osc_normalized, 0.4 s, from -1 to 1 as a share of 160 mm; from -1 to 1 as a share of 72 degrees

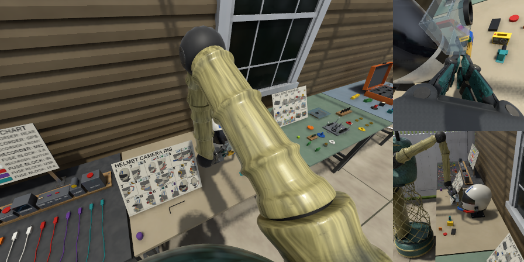R 702 -341 976, 50 -66 -56, -82 -16 -55, 7. Base. Head -15 40. Camera 132 -25 1685, 74 -19 -64, -26 -97 0

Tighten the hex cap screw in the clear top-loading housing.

[0.020, 0.016, 0.017, 0.096, -0.507, 0.006, 1.00, 0.000, 0.000, 0.000, 0.000, 0.000]
